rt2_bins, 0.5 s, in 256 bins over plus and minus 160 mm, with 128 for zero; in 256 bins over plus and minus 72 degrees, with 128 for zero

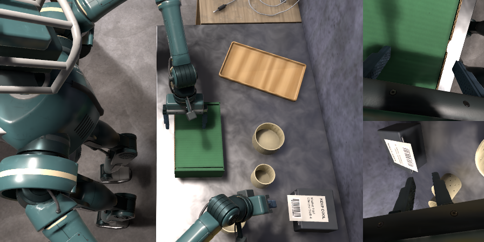R 616 -248 990, 69 17 -71, -71 -1 -70, 30. L 398 26 954, 3 -29 -96, -100 3 -4, 108. Base. Camera 363 -421 1971, 2 41 -91, 100 -3 1

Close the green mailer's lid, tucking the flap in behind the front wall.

0 155 118 111 119 123 112 185 133 131 158 124 128 130 94 128 128 128
